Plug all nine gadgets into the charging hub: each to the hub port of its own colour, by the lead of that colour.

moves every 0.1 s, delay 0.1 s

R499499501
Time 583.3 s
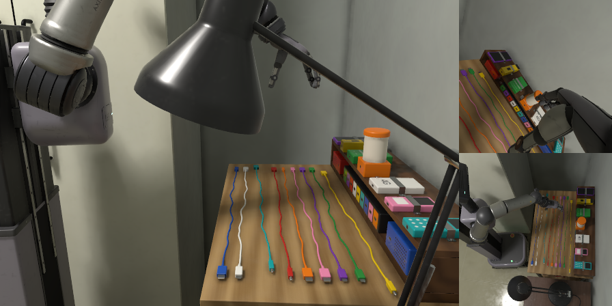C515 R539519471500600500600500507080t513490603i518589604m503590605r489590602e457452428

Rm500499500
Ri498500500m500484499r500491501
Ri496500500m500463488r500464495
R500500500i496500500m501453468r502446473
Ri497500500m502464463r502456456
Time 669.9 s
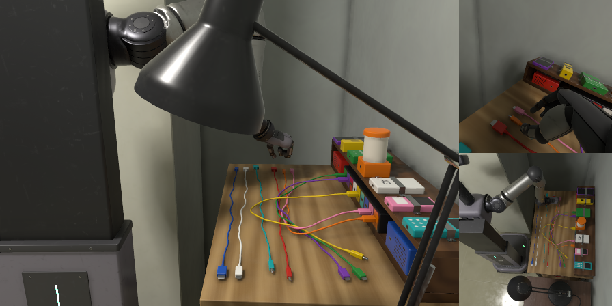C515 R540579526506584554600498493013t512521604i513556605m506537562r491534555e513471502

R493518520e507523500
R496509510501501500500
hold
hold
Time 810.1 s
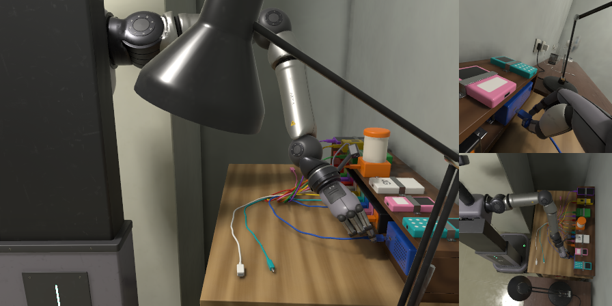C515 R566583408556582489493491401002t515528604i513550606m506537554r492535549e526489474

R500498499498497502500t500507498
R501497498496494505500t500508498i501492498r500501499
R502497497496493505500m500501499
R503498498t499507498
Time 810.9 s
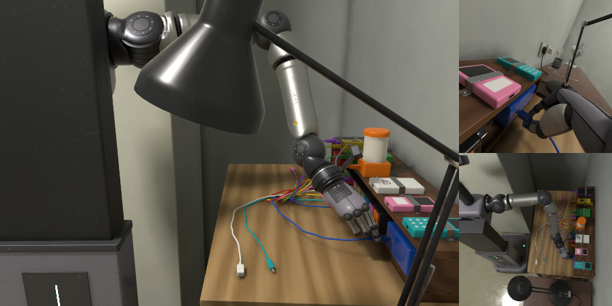C515 R568582407553584490500487401002t513529604i513550606m506538554r492536548e526489473

Rt501510497i502489496m500500499r500500499
Rt501511496i502487495
Rt502513495i502486494
Rt502515495i503484494
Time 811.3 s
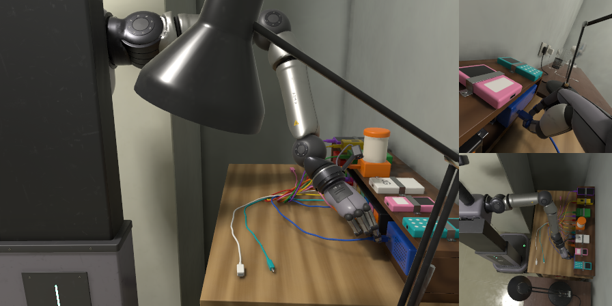C515 R568582407553584489500487401002t513529604i513549606m506538553r492536547e526489473

R502499501503500500500t503522490i504477489
R503500500511500499500t505533482i507468480
R504500500513500499500t505535480i507465478
R504500501504500499500i507465477
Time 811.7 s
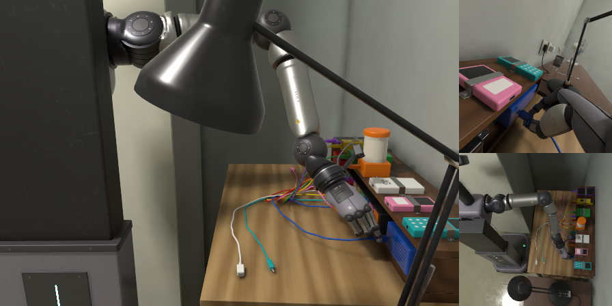C515 R569582406553585494500493400001t513530604i514549605m506538553r492536547e526489473

R504500503491500500500
R504498505482500501500
R503498505483500501500
R503498503495500500500
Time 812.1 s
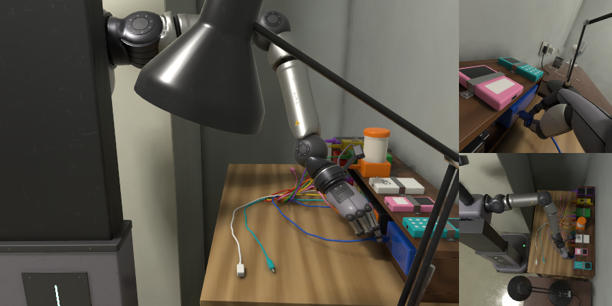C515 R569582407553584488500486401000t512531604i513549605m506538553r492536547e526490473

R502500501506500500500
R502500500
hold
hold
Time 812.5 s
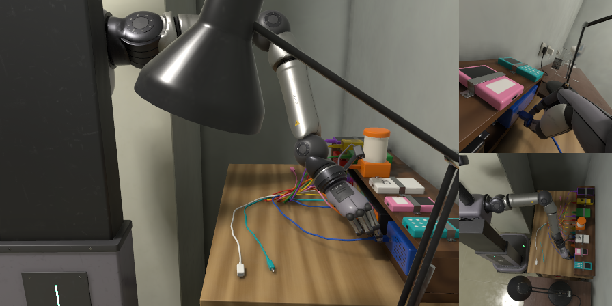C515 R569582406552585490500488401000t512531604i513549605m506538553r492536547e526490474

hold
hold
R503500501508499499500
R503500501513499498500
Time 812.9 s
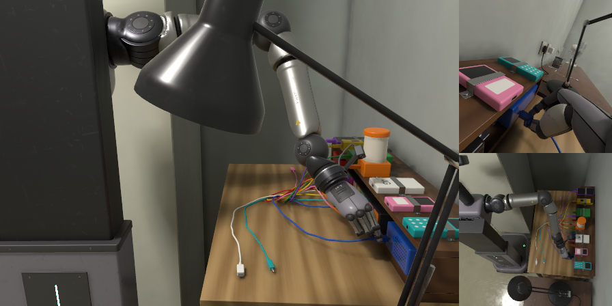C515 R569582407552585490500489401000t512531604i513549605m506538553r492536547e526490474

R503500502506499499500t507533480
R503500504494500500500
R503499505484500500500
R503497506481500501500
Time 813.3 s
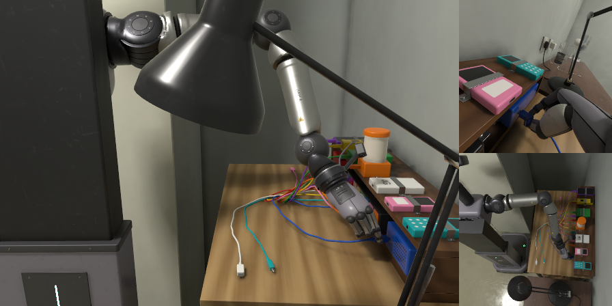C515 R569583407553585494500493400000t513531603i513550605m506538553r492536547e526489473

R503498504491500500500
R503499501503500500500
R502500500508500499500
hold
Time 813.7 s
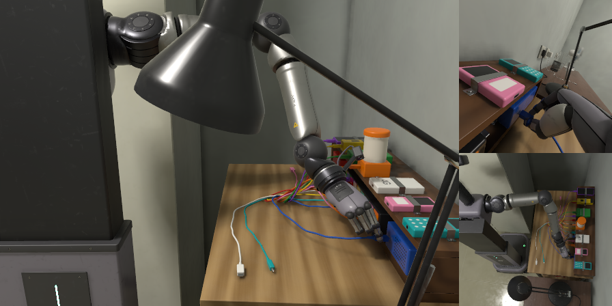C515 R569582407552584487500485401000t513531603i513550605m506538553r492536547e526491475

hold
hold
R503499502501499500500
hold
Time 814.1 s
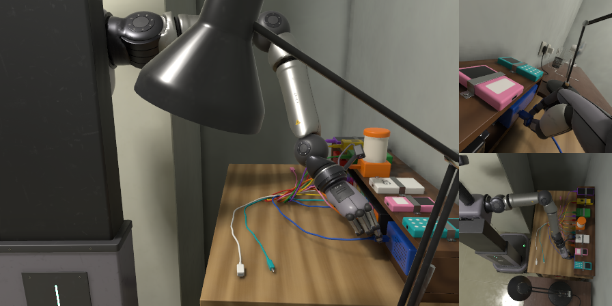C515 R569582407552585490500488401000t513531603i513550605m506538553r492536547e526490475

hold
hold
hold
R504500501507499498500
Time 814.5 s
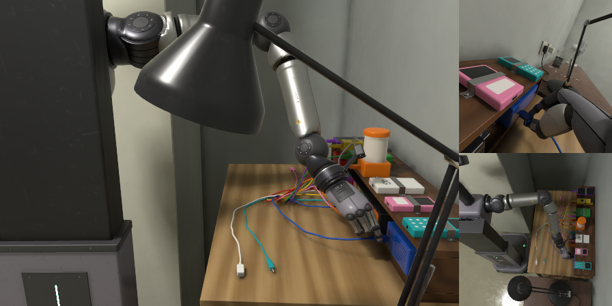C515 R569582407552585491500489401000t513531603i513550605m506538553r492536547e526490475

R504501500512500498500
R504501501506500499500
R504501504495500500500
R504499506484499500500
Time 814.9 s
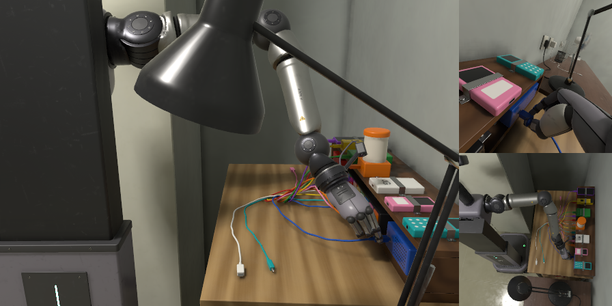C515 R569583406553585497500497400000t513531603i513550605m506538553r492536547e526489473

R504497506481499501500
R504498504491500500500t506532481
R504499502503500500500
R503500501508500499500
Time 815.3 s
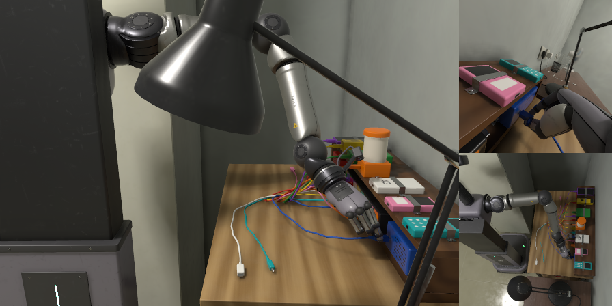C515 R569582407552584485500482402000t513532603i513550605m506538553r492536547e526491476

hold
hold
hold
hold
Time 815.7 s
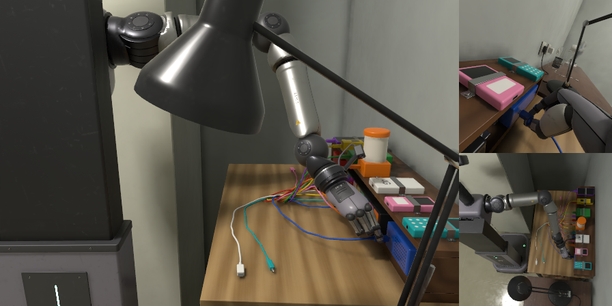C515 R569582407552585490500489401000t513531603i513550605m506538553r492536547e526491475

hold
R504500501508499499500
R505500501513499499500
R505501502506499499500
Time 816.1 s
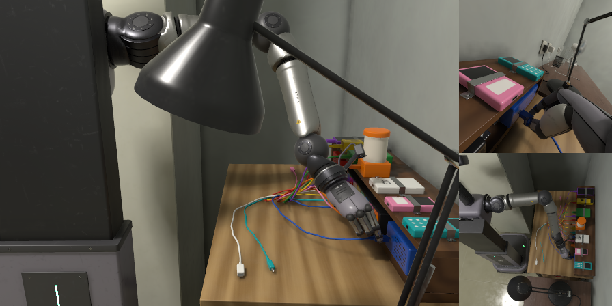C515 R569582407553585493500492400000t513531603i513550605m506538553r492536547e526490475

R505500504494499500500
R505499505484499500500
R505497506481499501500
R505498504491500500500
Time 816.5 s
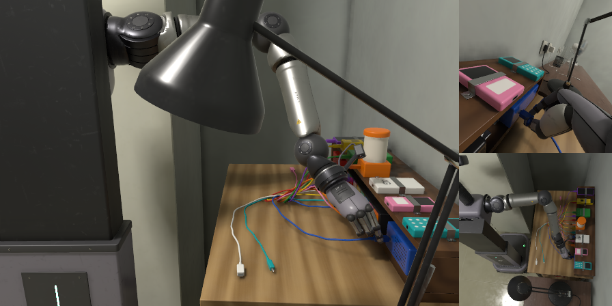C515 R569582407553584489500487401000t513532603i513550605m506538553r492536547e526491475

R504500502503500500500
R504501501509500499500
hold
R504500502
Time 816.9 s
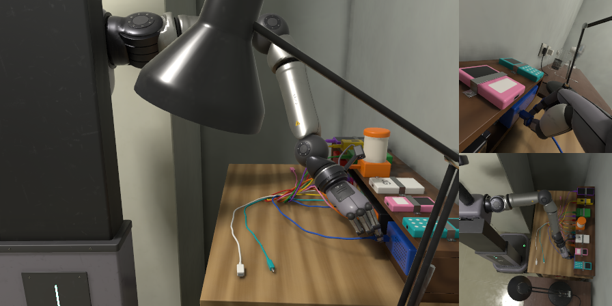C515 R569582407552585489500487401000t513531603i513550605m506538553r492536547e525491476

hold
hold
hold
R504500502507499499500t506531482i509464477
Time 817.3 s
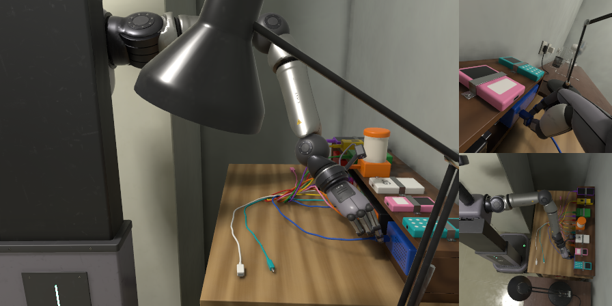C515 R570583407552585491500489401000t514531603i513550605m506538553r492536547e526491476

R504500501512499499500
R505500502506499499500
R505500504494499500500
R505499505484499500500
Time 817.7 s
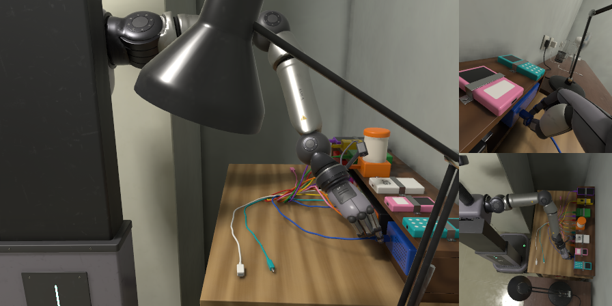C515 R570583407553585497500497400000t514531603i513550605m506538553r492536547e526490474

R505498506481499500500
R504499504491500500500
R503499502503500500500
R503500501508500500500
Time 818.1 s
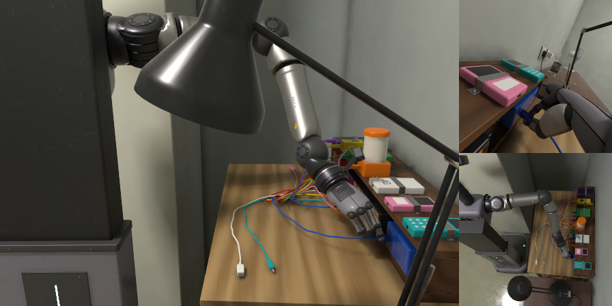C515 R570582407552584485500482402000t515531603i513550606m506538553r492536547e525493477

hold
hold
R503499502
R503499502501499499500t504531483i509464476
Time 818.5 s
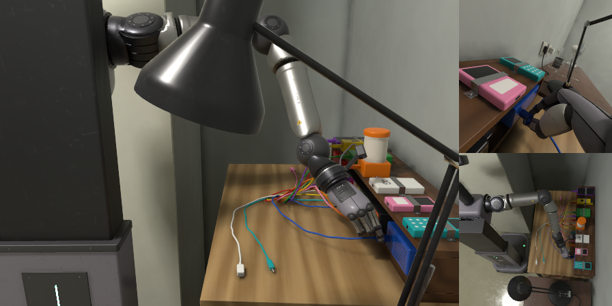C515 R570583407552585490500488401000t515531603i513550605m506538553r492536547e525492477

hold
hold
hold
hold
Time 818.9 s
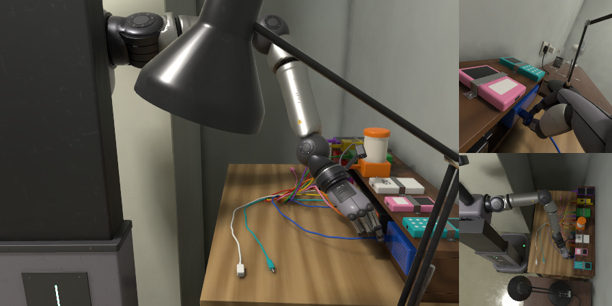C515 R570582407552585491500489401000t515531603i513550605m506538553r492536547e525492476

R501499502
R499499502
R498499502
hold
Rt502532482
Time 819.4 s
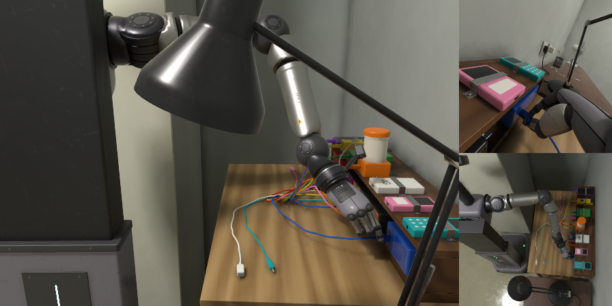C515 R570583407552585491500489401000t515531604i513550605m506538553r492536547e525491476

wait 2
R499499501t501517493i504479491
R499499500t501500500i500499500
Rt500499500i500501500
R498497500t500498500i500502500
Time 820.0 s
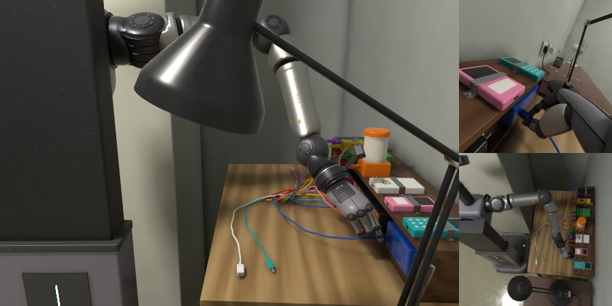C515 R570582407553585491501489401001t515530604i513550606m506538553r492536547e525491476

R493488501t500497499i500503499
R488478504t500495500i500504499m500500502r500499502
R483470515501495500500t498495500m500501503r500499504
R482467530502490500500t498496501i500502500m500499504r500499504
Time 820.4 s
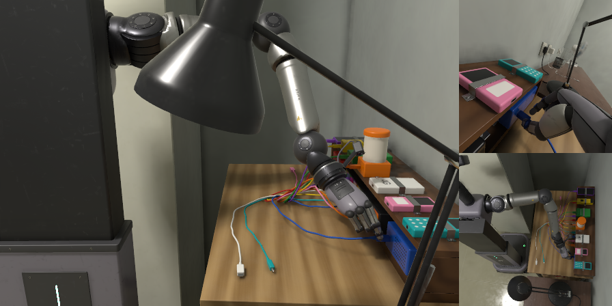C515 R568580407553585491501489401006t515527603i513554605m506538553r492536547e525489478

R484469551503482500500m500499506r500499505
R487472568504476500500r500499504
R489474580505471500500t499500500m500501503r500499504
R489475585505469500500m500500502
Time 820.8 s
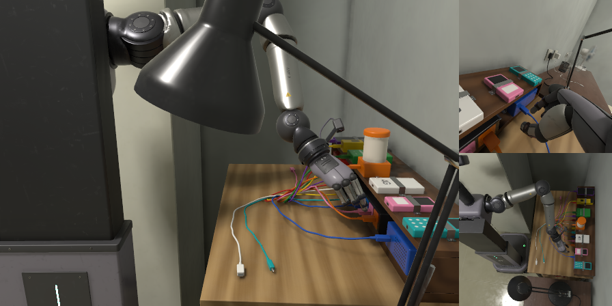C515 R564570421553585502516492402011t513523604i513556605m506537559r492534553e522478486

R489477587505468500500
R489479588505468500500
R490485589505467500500m499500501
R490492589504467500500
